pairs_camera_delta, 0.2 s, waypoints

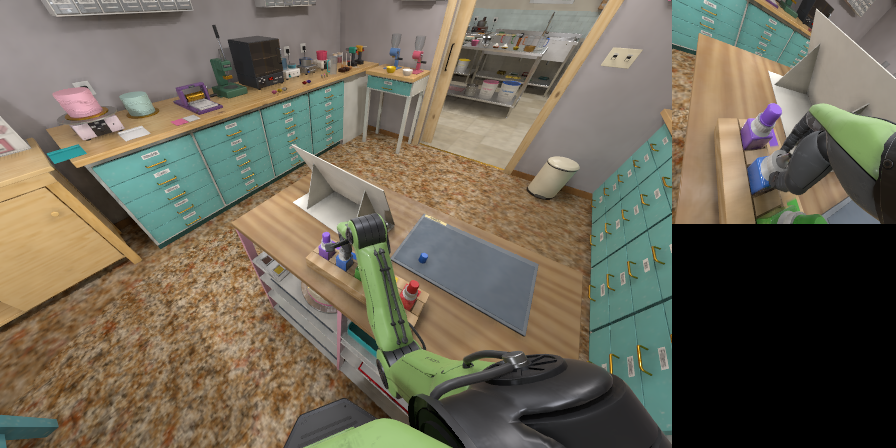R 28 79 685, 0 69 72, -21 -70 68, 16, tips 16 24 125, 16 66 126, 7 45 69, -11 42 61. Base. Head -17 46. Camera 666, 0 -70 -72

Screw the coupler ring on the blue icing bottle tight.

position x=+0 y=+0 z=+0 rotation rx=+0.0 ry=+0.2 rz=+0.0 grip=+3 thumb thumb_x=+1 thumb_y=-3 thumb_z=+0 index index_x=-2 index_y=+4 index_z=+0 middle middle_x=+0 middle_y=+0 middle_z=-1 ring ring_x=+0 ring_y=+0 ring_z=+0
